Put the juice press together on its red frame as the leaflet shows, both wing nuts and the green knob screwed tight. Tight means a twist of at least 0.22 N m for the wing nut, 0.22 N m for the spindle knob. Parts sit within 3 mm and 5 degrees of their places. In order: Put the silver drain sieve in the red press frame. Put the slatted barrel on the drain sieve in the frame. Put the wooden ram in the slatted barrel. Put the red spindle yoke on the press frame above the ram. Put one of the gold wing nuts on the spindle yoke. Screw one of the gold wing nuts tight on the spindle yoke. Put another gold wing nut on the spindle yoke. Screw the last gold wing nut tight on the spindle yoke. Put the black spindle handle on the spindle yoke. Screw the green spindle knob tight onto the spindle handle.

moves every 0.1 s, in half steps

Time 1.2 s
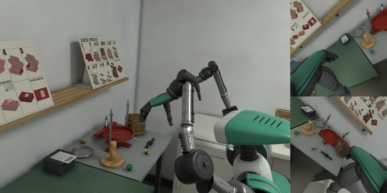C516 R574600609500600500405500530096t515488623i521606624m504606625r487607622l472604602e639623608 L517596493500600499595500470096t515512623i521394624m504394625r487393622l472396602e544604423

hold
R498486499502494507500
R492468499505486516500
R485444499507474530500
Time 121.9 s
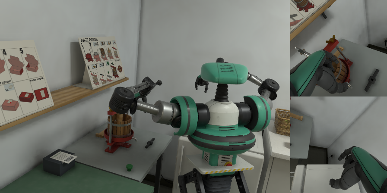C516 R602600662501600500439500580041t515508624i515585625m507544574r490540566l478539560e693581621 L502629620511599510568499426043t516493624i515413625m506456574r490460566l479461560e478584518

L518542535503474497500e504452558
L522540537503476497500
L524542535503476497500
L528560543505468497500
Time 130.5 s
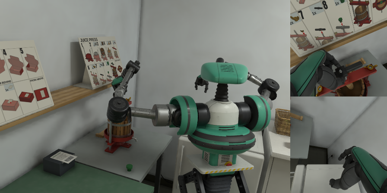C516 R602600662501600500439500580041t515508624i515585625m507544574r490540566l478539560e693581621 L469605623511595529593500463016t515475624i516434625m506455563r490458556l478458551e474597523

L501510498
hold
L500502500
hold
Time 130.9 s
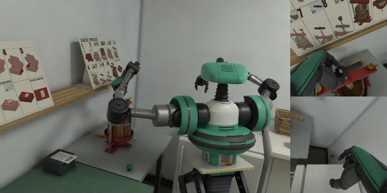C516 R602600662501600500439500580041t515508624i515585625m507544574r490540566l478539560e693581621 L469606623511595529593500463016t515475624i516434625m506455563r490458556l478458551e474598523

hold
Lt502488497i501512497
Lt500498500i500502500
Lt500501500i500499500
Lt500502500i501499500
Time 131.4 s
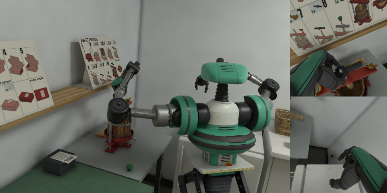C516 R602600662501600500439500580041t515508624i515585625m507544574r490540566l478539560e693581621 L469606623511595529593500463018t515477625i516432626m506455563r490458556l478458551e474598523

Lt500502500i500498500
Lt500502500i500498500
Lt500506500i500492500m500501503r500501502l500501502
Lt500511500i500487500m500502507r500501504l500501503
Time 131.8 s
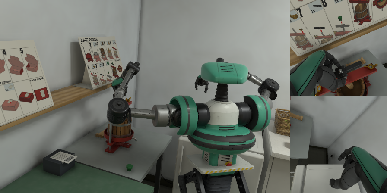C516 R602600662501600500439500580041t515508624i515585625m507544574r490540566l478539560e693581621 L469606623511595529593500463025t515481624i516427626m506455564r490458557l478459551e474598523

Lt500515500i500483500m500502507r501503505l501502506
Lt500512500i499487500m500501507r500501506l501501503
Lm500500505r500500504
Lr500499503l500500502
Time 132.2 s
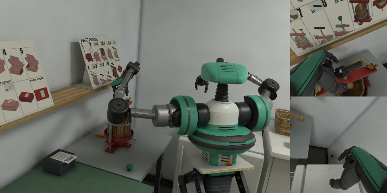C516 R602600662501600500439500580041t515508624i515585625m507544574r490540566l478539560e693581621 L469606623511595529593500463045t515494625i515412626m506457573r490460563l478460555e474598523

Lr500500502
Lr500500502
Lm500500501r500500502l500500502
hold
L499490496
L497468489l501500501
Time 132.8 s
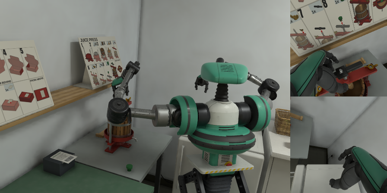C516 R602600662501600500439500580041t515508624i515585625m507544574r490540566l478539560e693581621 L469605622511595529593500463046t515495625i515412626m506457574r490459566l478460559e474598523

L495446482
L500436475500504500500l501501501
L507444466497514501500
L521462456497532503500
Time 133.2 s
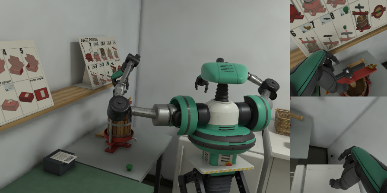C516 R602600662501600500439500580041t515508624i515585625m507544574r490540566l478539560e693581621 L470593617512595528590501457046t515495625i515412626m506457574r490460566l479461560e475595523

L534482448495546503500
L546498442495558503500
L552512439494564504500e503580499
L551530441494568506500e508586502
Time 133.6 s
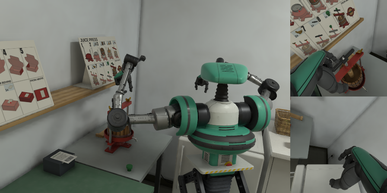C516 R602600662501600500439500580041t515508624i515585625m507544574r490540566l478539560e693581621 L479593604519596518566501425046t515495625i515412626m506457574r490460566l479461560e474609522

L548548444494568506500e513590504
L541562452496566507500e521590501
L533578458496564507500e528582478
L526590464496562505500e535572457
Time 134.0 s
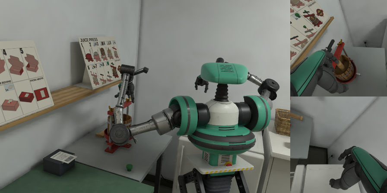C516 R602600663501600500439500580041t515508624i515585625m507544574r490540566l478539560e693581621 L487607595520598507526501403046t515495625i515412626m506457574r490460566l479461560e478628521

L521598467496560505500e541562444
L514602469498558506500e546550437
L510602470500558506500e548544444
L506602468500558506500e545534447
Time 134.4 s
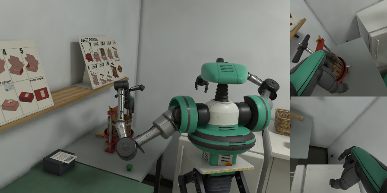C516 R602600662501600500439500580041t515508624i515585625m507544574r490540566l478539560e693581621 L490628588517598498484501401046t515495625i515412626m506457574r490460566l479461560e487639510

L502598469501558509500e540528456
L494596467501560509500e534516461
L490592465504562508500e528504461
L488588458504562508500e521484454
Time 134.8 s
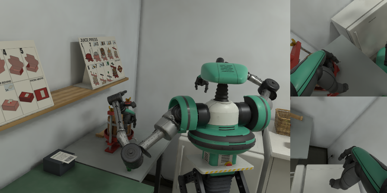C516 R602600663501600500439500580041t515508624i515585625m507544574r490540566l478539560e693581621 L488647581510599494445501417046t515495625i515412626m506457574r490460566l479461560e495643501

L490586446504556508500e523480449
L496574429506548508500e536484442
L503560413508536509500e558500439
L515542397508522509500e584496422
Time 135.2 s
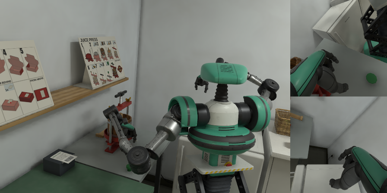C516 R602600663501600500439500580041t515508624i515585625m507544574r490540566l478539560e693582621 L488662565503600497422500437046t515495625i515412626m506457574r490460566l479461560e503640489

L522536396506510506500e598496427
L521540410504504506500e592498444
L514548437
L507550471
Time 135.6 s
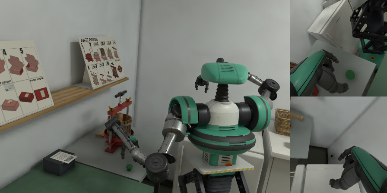C516 R602600662501600500439500580041t515508624i515585625m507544574r490540566l478539560e693581621 L491670549500600500420500439046t515495625i515412626m506457574r490460566l479461560e521640477

L501542492
L498524499
L501508498
hold
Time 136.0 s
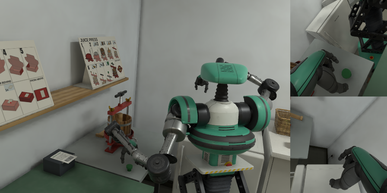C516 R602600662501600500439500580041t515508624i515585625m507544574r490540566l478539560e693581621 L491675549500600500420500439046t515495625i515412626m506457574r490460566l479461560e523641477

hold
L501522503502500501500t500496500i500502500
L503544503i500503500
L503552503t500496500
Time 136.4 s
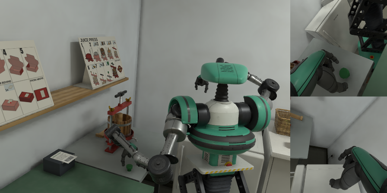C516 R602600662501600500439500580041t515508624i515585625m507544574r490540566l478539560e693581621 L492681549500600500420500440042t515492625i515414626m506457574r490460566l479461560e525642477

L502544501t500496500i500503500
L502528501i500503500
Lt500497500i500503500
Lt500497500i500504500
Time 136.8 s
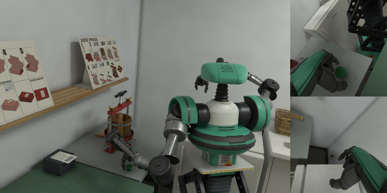C516 R602600662501600500439500580041t515508624i515585625m507544574r490540566l478539560e693581621 L492685549500600500420500439036t515488625i515418626m506457574r490460566l479461560e526643477

Lt500497500
Lt500497500i500504500
Lt500497500i500505500
Lt500496500i500505500
Lt500496500i500506500
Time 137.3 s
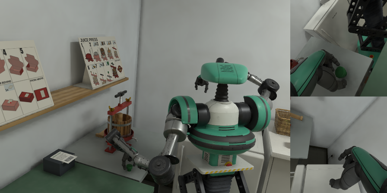C516 R602600662501600500439500580041t515508624i515585625m507544574r490540566l478539560e693581621 L492685549500600500420500439028t515483625i515424626m506457574r490460566l479461560e526643477

Lt500496500i500506500
Lt500496500i500507500
Lt500496500i500507500
Lt500496500i500507500
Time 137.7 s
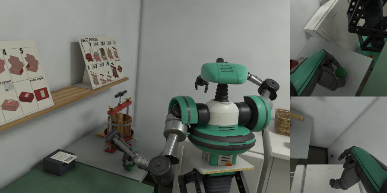C516 R602600662501600500439500580041t515508624i515585625m507544574r490540566l478539560e693581621 L492685549500600500420500439021t515479625i515431626m507457574r490460566l479461560e526643477

Lt500495500i500507500
Lt500497499i500505498
Lt500491498i501510497m500500498r500500498l500499498
Lt501485496i502514495m500500497r500500497l501500497
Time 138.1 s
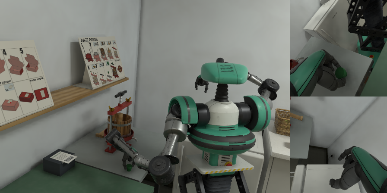C516 R602600662501600500439500580041t515508624i515585625m507544574r490540566l478539560e693581621 L492685549500600500420500439019t515479624i515434625m507456574r490460565l479461559e526643477

Lt501484496i502514496
Lt501484497i502515496m500500497r500500497l501500497
L500496500m500500497r500500497
L500480500m500500497l500500497
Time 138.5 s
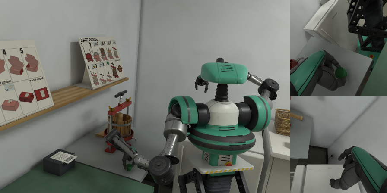C516 R602600662501600500439500580041t515508624i515585625m507544574r490540566l478539560e693581621 L492685549500600500420500439018t515478624i515434625m507456570r490460562l479461555e526643477

L499460502m500500497r500500497l500500498
L497440510499496502500
L494426523500492500500m500500497r500499497l500499498
L489416547500484500500
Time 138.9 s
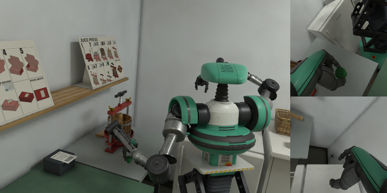C516 R602600662501600500439500580041t515508624i515585625m507544574r490540566l478539560e693581621 L491672553499600501423500436018t515478624i515434625m507456567r490459559l479460553e523642478

L484412568500476500500m500500497r500499498l500499498
L480410580500472500500
L481412582501470498500m500499498r499499498l500499499e421478537
L484410581501466498500
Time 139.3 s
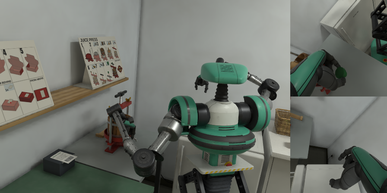C516 R602600662501600500439500580041t515508624i515585625m507544574r490540566l478539560e693581621 L487654569500600500437500422018t515478624i515434625m507456564r490458557l479459551e508640485

L488408574503462499500
L495404566502460501500
L500402559502458501500
L502400551502456501500
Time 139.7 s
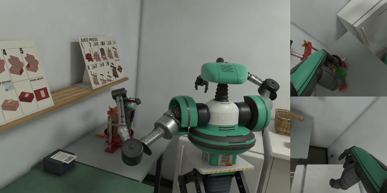C516 R602600662501600500439500580041t515508624i515585625m507544574r490540566l478539560e693581621 L486634582499600500462500408019t515478624i515434625m507455564r490458556l478459551e494633493

L504398546501456498500
L503398543501456498500
L500398544501456498500e448430548
L493400548502454501500e452426550
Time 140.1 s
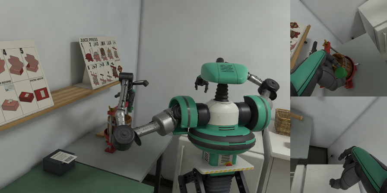C516 R602600662501600500439500580041t515508624i515585625m507544574r490540566l478539560e693581621 L486614591500600500492500400019t515478624i515434625m507455564r490458556l478459551e483622503

L487404553502454501500e457420560
L478414560501454498500
L469420568501454498500
L464432572500454500500
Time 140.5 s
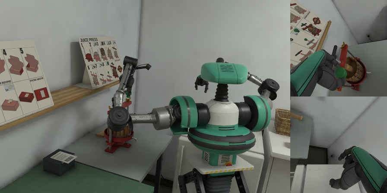C516 R602600662501600500439500580041t515508624i515585625m507544574r490540566l478539560e693581621 L481596604500600500525500403019t515478624i515434625m507455564r490458556l478459551e476605516

L460440577500454500500
L458452577502454501500
L459466573502458501500
L466486558499466502500
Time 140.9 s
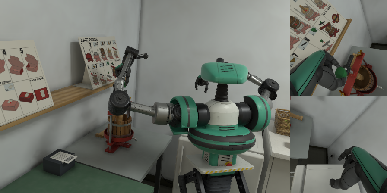C516 R602600663501600500439500580041t515508624i515585625m507544574r490540566l478539560e693581621 L474587619500600500553500415019t515478624i515434625m507455564r490458556l478459551e474591529

L473506544499474502500
L484524524499484502500
L491532510
L497524501502498501500
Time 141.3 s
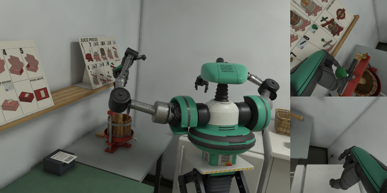C516 R602600663501600500439500580041t515508624i515585625m507544574r490540566l478539560e693581621 L471592624500600500561500420019t515478624i515434625m507455564r490458556l478459551e475589533

hold
L500500500
hold
L500500500
L497508501497500501500
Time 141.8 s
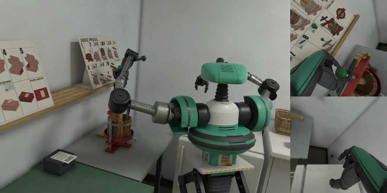C516 R602600663501600500439500580041t515508624i515585625m507544574r490540566l478539560e693581621 L471592624500600500561501421019t515478624i515434625m507455564r490458556l478459551e474589533

L493514502495500503500
L495518503
L497516501
L500514500
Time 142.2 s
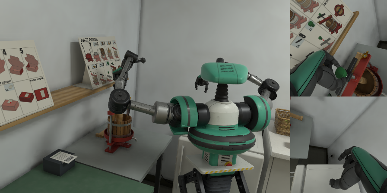C516 R602600663501600500439500580041t515508624i515585625m507544574r490540566l478539560e693581621 L470595624498600498561499421019t515478624i515434625m507455564r490458556l478459551e474590533

L501512498500504500500
L503508499500526500500
L503502499500550500500
L503500499502564501500
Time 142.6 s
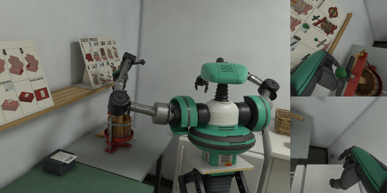C516 R602600662501600500439500580041t515508624i515585625m507544574r490540566l478539560e693581621 L470597624498600498546499411018t515478624i515433626m507455564r490458556l478459551e474592530

L503500499502566501500
L501500498502566501500
L501500498500562500500
L500498500500540500500e498506506
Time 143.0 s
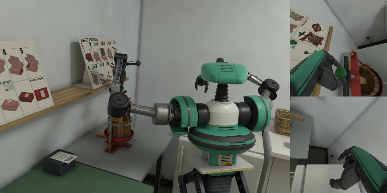C516 R602600662501600500439500580041t515508624i515585625m507544574r490540566l478539560e693581621 L470597624498600500502500400018t515478624i515433626m507455564r490458556l478459551e474593529

hold
hold
hold
L501500498t500489498i502512497m500500499r500499500
L501500498501500498500t500496499i501504499m500500499
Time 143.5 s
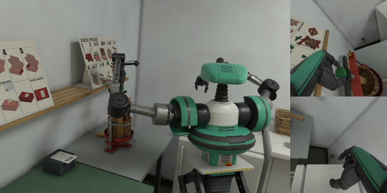C516 R602600662501600500439500580041t515508624i515585625m507544574r490540566l478539560e693581621 L470597624498600500496500400019t516478624i515433626m507455563r490458556l478459551e474594530

L499500496501500496500t500501500i500499500m500500501r500501500
L495500496t500502500i500499500m500500501r500501500
L475500494t500502500i500499500
L457500490t500503500i500499500
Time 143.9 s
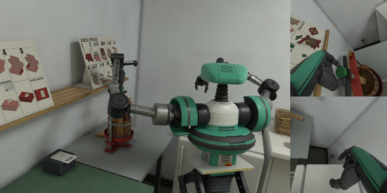C516 R602600663501600500439500580041t515508624i515585625m507544574r490540566l478539560e693581621 L468597624499600500495500400022t516479624i515430626m507455564r490459556l478459551e474594530

L472500470t500504500i500495500m500500501r500500501l500501501
L502500456t500502500m500501505r500501502l501502503
L523498474t499500500m500500506r500501506l500502505
L531498502i501502499m499500506r500501505
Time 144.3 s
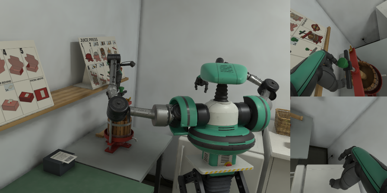C516 R601600662501600500439500580041t515508624i515585625m507544574r490540566l478539560e693582621 L465597618499600501496501400029t515482624i513419626m507456568r490460559l479461554e474597526

L539498511t500499500i503507499m499500506
L542498499i503511499r500500502l501500502
L534498480i503513499r500500502
L525498468i503516499r500500502l501500502
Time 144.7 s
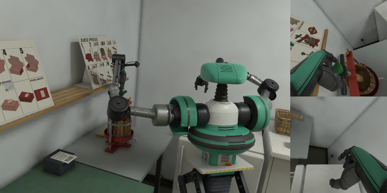C516 R602600663501600500440501580041t515508624i515585625m507544574r490540566l478539560e693581621 L472597619499600500496500400030t515481624i514415626m506456574r490460563l479461557e474597526

L527498500i502518498r500500502l500500502
L528498543i501519498r500500502
L508500572
L485502573i499497501
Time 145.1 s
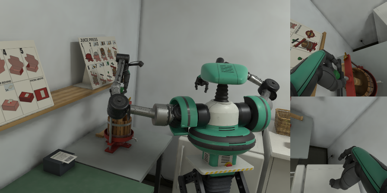C516 R602599662501600500439500580041t515508624i515585625m507544574r490540566l478539560e693581621 L476597624500600500496500400021t515481624i517434624m506456574r490460566l478461559e474593529

L473500537i499493501
L471500499i498492501
L465500486t495494500
L459502495t491495500
